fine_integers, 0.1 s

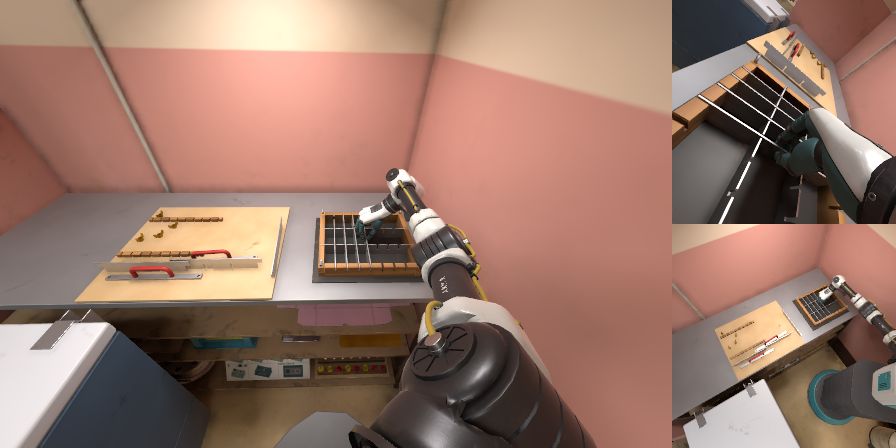R 425 -601 50, 7 7 -100, 69 72 10, 0, tips 15 39 124, 23 53 125, 6 53 125, -10 42 57, -22 41 52. Base. Head -45 38. Camera 66 -68 630, 53 -56 -64, -71 -70 2
42550,-60064,4963,11609,28758,1437,0,1474,3888,12387,2329,5332,12549,588,5340,12521,-1035,4235,5731,-2184,4144,5223,0,0,0,-7940,6652

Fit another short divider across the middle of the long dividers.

42579,-60033,4697,11606,28762,1422,0,1597,4460,12190,2278,4960,12417,649,5124,12378,-1045,4256,5702,-2137,4100,5255,14,-6,-3,-7935,6654
